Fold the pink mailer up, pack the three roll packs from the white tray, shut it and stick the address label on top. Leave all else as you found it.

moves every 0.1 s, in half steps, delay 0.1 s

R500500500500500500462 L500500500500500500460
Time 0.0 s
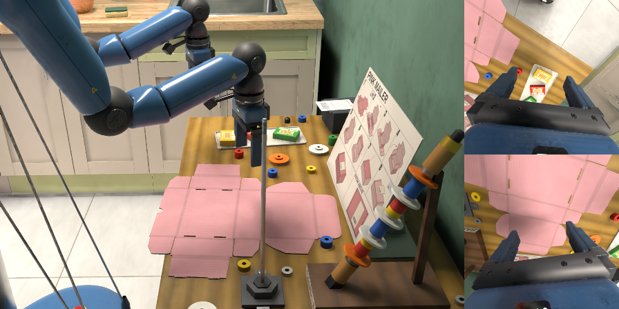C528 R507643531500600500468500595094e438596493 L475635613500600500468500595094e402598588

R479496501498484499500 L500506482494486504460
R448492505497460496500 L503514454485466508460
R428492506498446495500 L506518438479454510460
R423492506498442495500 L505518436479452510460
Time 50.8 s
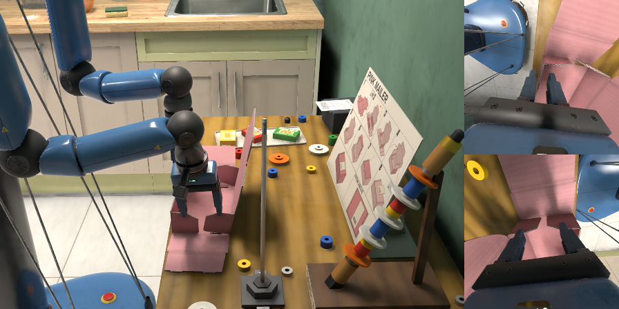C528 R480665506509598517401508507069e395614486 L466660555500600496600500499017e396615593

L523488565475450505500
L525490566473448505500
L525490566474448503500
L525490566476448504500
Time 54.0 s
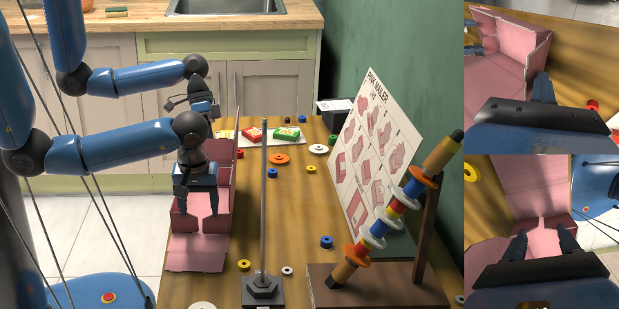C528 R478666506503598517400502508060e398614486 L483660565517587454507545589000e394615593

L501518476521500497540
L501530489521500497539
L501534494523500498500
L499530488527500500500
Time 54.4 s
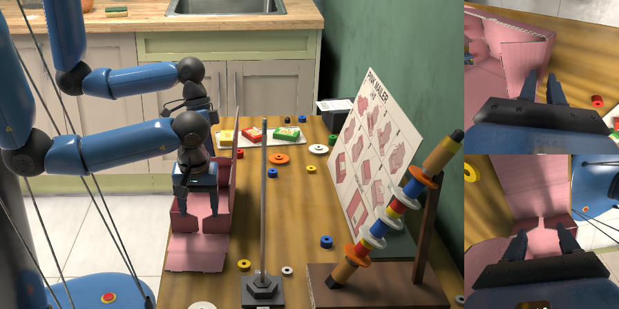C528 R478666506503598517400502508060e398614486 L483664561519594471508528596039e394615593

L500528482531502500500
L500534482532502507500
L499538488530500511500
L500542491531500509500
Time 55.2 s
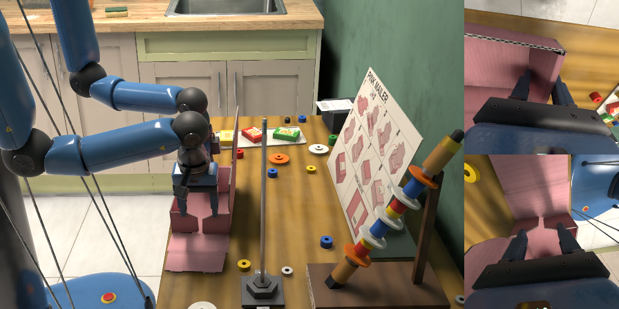C528 R478666506503598518400502508061e398614486 L482676557512599509508489599037e405614588

L504502511500500504490
L502504510501500503490
L502504510502502501490
L500504509504502500490
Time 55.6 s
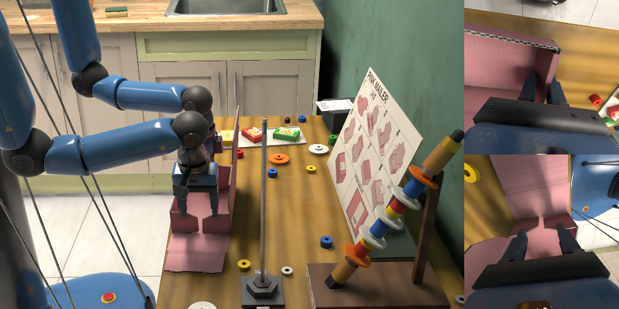C528 R478666506503598518400501508061e398614486 L483675558510599505508495600022e405614589

L501502507506500501490
L501502507506500501490
R499512502 L501504507506500501491
L502504505506500501492
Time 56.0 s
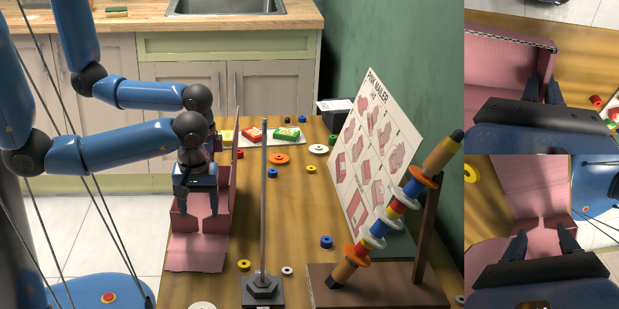C528 R478666506503598518400501508060e398614486 L483675558510600503508496600016e405614589

L500504504509500500492
L500504504509500500492
hold
L501506503508500502493
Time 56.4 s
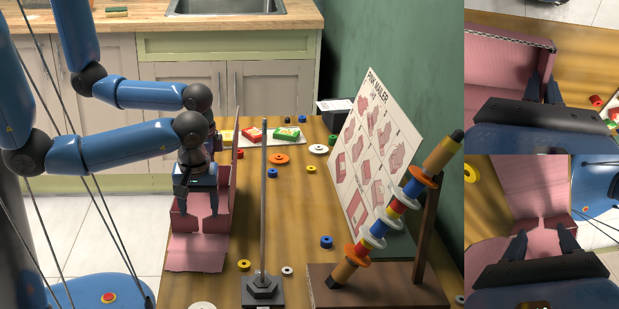C528 R478666506503598517400501508060e398614486 L483675559510599503508496600014e404614589

L501504503506500501493
L501502503506500501493
L501502503504500500505
L500506500
L500510500502500501500
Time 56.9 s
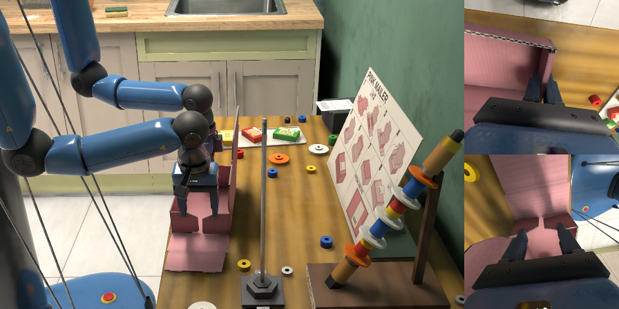C528 R478666506503598517400501508060e398614486 L483675559510599504508495600014e405614589

L500514500
L500520500500500500500
L500526500
L500532500501500503500
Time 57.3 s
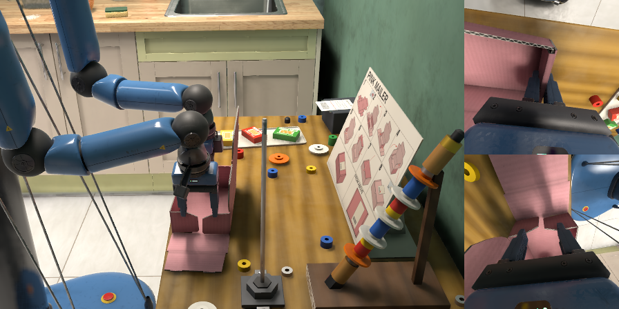C528 R478666506503598518400502508060e398614486 L483676559510599503508496600015e404614589

L499534502501500503500
L499534502
L499528502502500501500
hold
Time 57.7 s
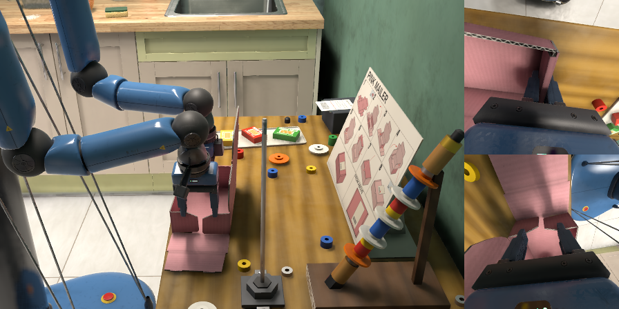C528 R478666506503598518400501508061e398614486 L483679559510600501509498600015e405614589

hold
L499520502
L499518502504500502510
L497506501504500502504
L497492501
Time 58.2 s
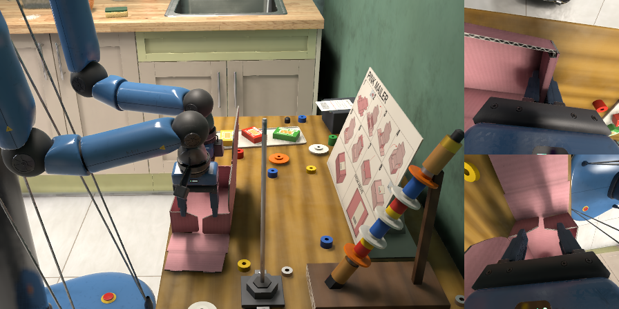C528 R478666506503598518400501508061e398614486 L482679559509600502509497600021e404615589

L503480499
L503478499500500500475
L502486501502500501500
hold
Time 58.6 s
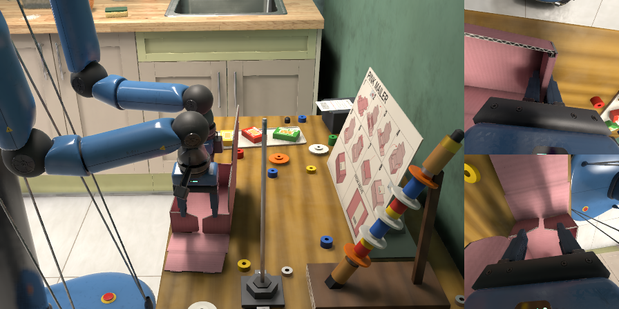C528 R478666506503598517400501508061e398614486 L482676558509600503509496600013e405615589

L502498501503500499500
L502500501503500499500
L501500503503500499500
L503500504504500500500
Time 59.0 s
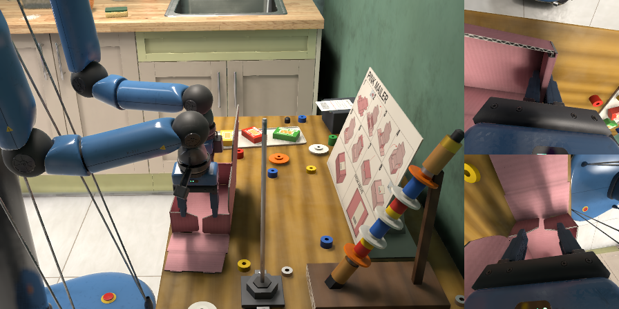C528 R478666506503598517400501508061e398614486 L482675558509599504509495599013e405614589

hold
hold
L501504503500500500504
L502508501497500501500
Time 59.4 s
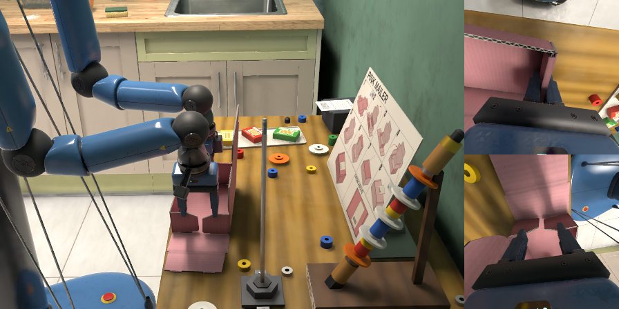C528 R478666506503598517400501508061e398614486 L482675558509599505509494599013e405614589

L502510501
L502512501
L502514501
L502516501502498501500
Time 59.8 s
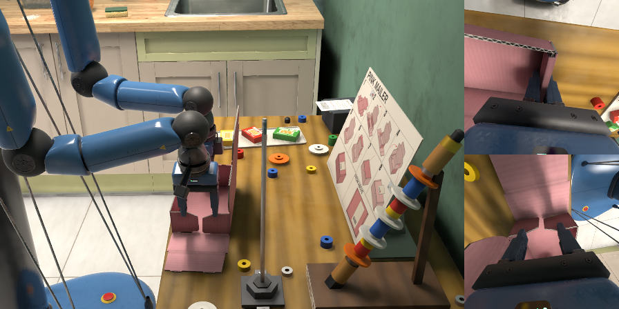C528 R478666507503598518400501508061e398614486 L483678559509600503509497600013e405614589

L500516500
L500520500503500499500
L500524500
L500530500502500501500
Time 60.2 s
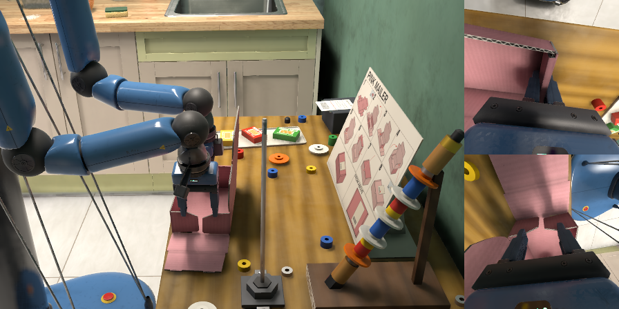C528 R478666506503598518400502508061e398614486 L483678559510599502509497600014e404614589

hold
hold
hold
L500522500504498502504
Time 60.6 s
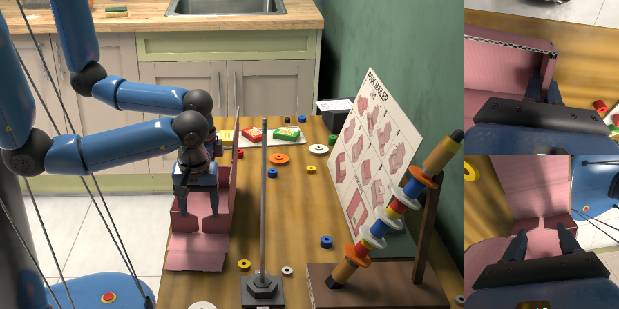C528 R478666506503598518400502508061e398614486 L483679559510599501509498600014e404614589

hold
hold
R497486492 L501512498501502503490
R496462487500504504460 L501504498
R498458481503516504460
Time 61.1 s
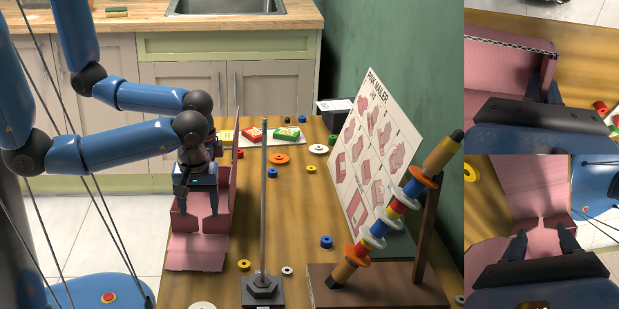C528 R478664505502598518400501509061e398614486 L483680559510600501509498600013e404615590

R498470477506528505460 L503502499501500503500
R495484478512540508500
R496494480513548509460
R498498481513552511467
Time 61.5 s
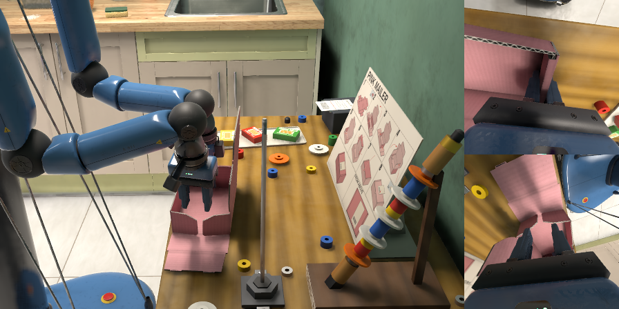C528 R477658501502597523406495532026e397614485 L483680559509600501509499600013e405615589

R497496479513554511500
R497496474513554509500
R497496474513552509500
R499496475515552510500
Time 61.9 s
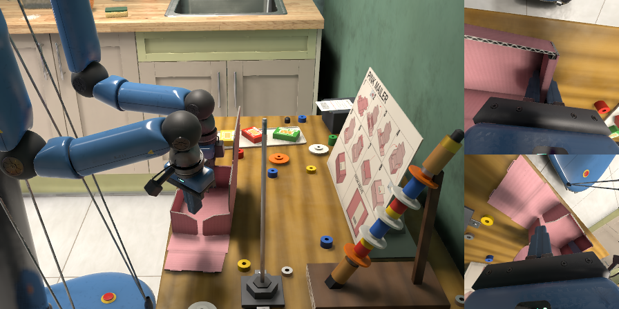C528 R476657496507595531427483566000e394615484 L483680559509600500509499600013e405614589

R499496475515554510500
R499496475513554509500
R499496475513552511500
R498498472513552511500
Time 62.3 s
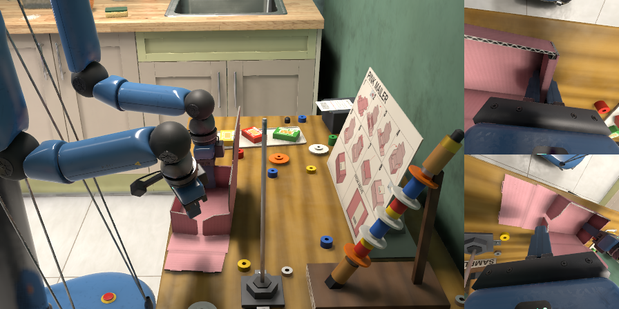C528 R476656490514592537460470587000e391615484 L483680559509600500509499600013e405614589

R498498472513554509500
R500496473513554509500
R500496469515548510500 L500504500500500500500
R496510453529530505500 L500502500490500502500
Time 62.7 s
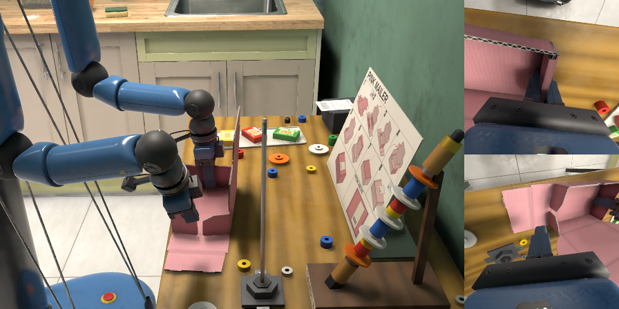C528 R476655484523589540499459591000e388615485 L483680559509600500509499600013e404614589

R495524439543510499500 L500502500480500504500
R495528430547502495500 L501502503476500504500
R495526433547500495500 L501502503474498503500
R495534451540500495500 L501502503474498503500
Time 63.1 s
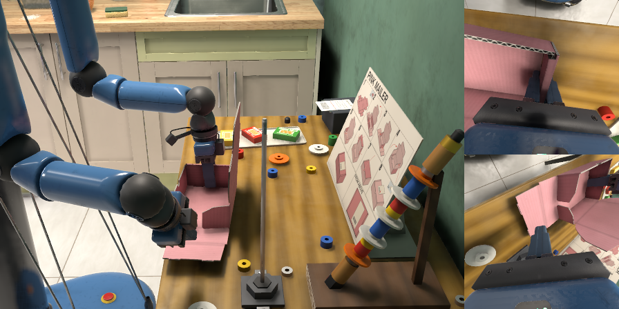C528 R475660470527572563507433574000e396614479 L483680559508599485510514599013e402615591

R497544474533500496500 L501500503476500504500
R500552513521498497500 L500500500486500502500
R505554547512498499500 L500502500
R506536568
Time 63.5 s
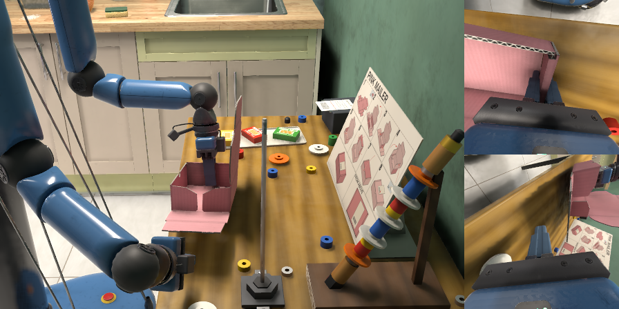C528 R475670468528555578504418557000e401613473 L483679559507596472509527596013e401615592

R506514577
R505506579500502500500
R506504572
R505502545
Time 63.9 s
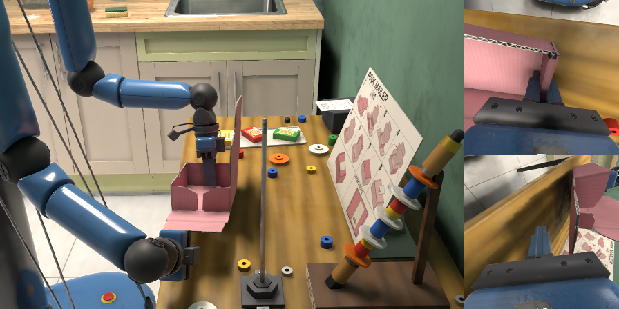C528 R476673485528554579505417555000e396614480 L483679559507596472509527596013e402615592

hold
hold
hold
R502502514 L499502497509500500500
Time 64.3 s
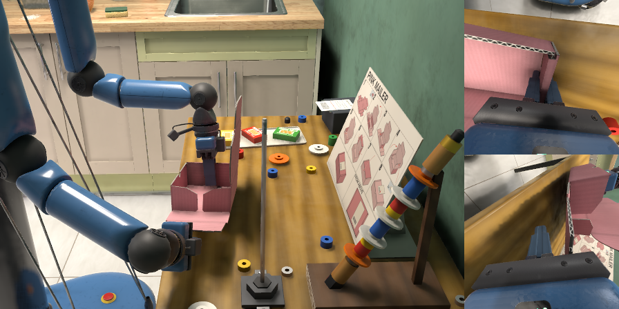C528 R476673488528554579505417555000e395614480 L483679559507596473509527596013e402615592

R503502526 L499502497521500499500
R502506523 L498502495523500498500
R503508517 L498502495522500500500
R502506510 L498504495523500498500
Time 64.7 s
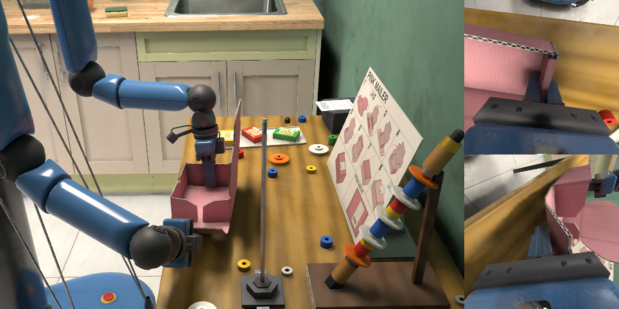C528 R477674492528554579505417555000e394614481 L483680559508599488509511599013e403615590

R501506507 L498504495523500498500
R501504507 L497504496525500499500
R502502505497500501500 L499504497525500499500
R501494507486500502500 L499504497519500498500
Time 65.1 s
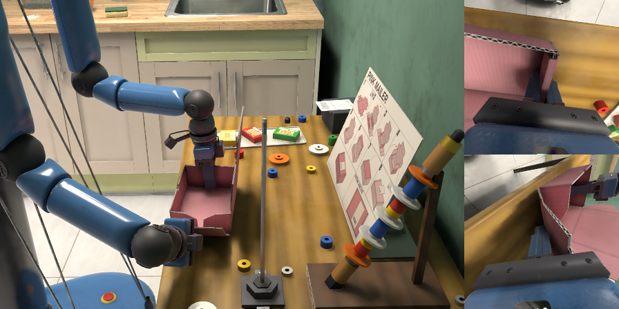C528 R477675494528555579505417556000e394614482 L483680559510599504509495599014e405614589

R502486514476500504500 L500504496513500500500
R504484520471500504500
R502484523470500503500
R504488524470500503500
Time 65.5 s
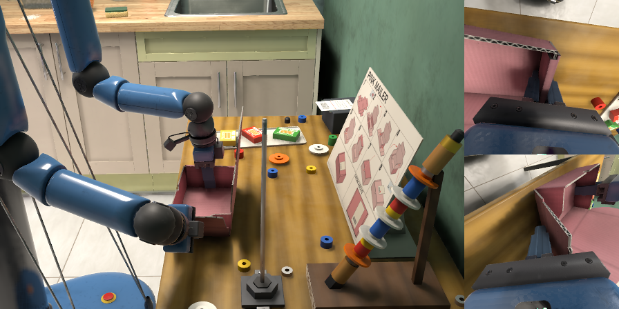C528 R477671497527568568506428570000e388615485 L483680559510599507509492599015e406614589

R504490524472500502500
R503492521472502502500 L500504496504500502500
R503494521472502502500 L501502498497500501500
R503496513484500501500 L500502500495500502500
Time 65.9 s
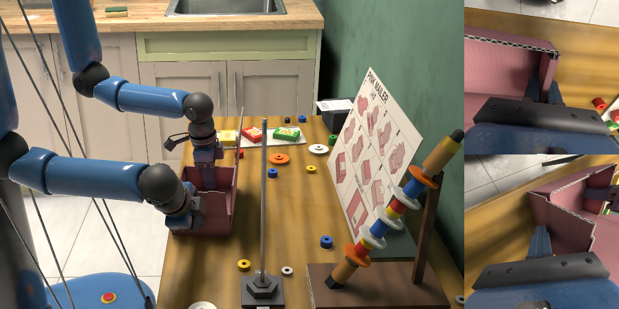C528 R478669502526582551508446584000e384615486 L483680558510599505509494599015e405614589

L499502502493500501500
R501498503500500500500
hold
hold
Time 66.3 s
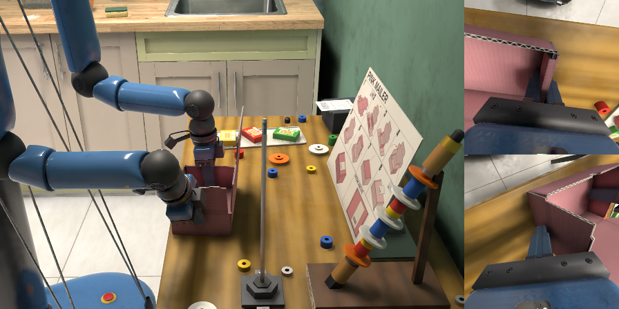C528 R478669503525585546508451587000e384615485 L483680558509600500509499600013e405614589

hold
R501462498490500502500
R502432496479500503534
R503454504477500502500
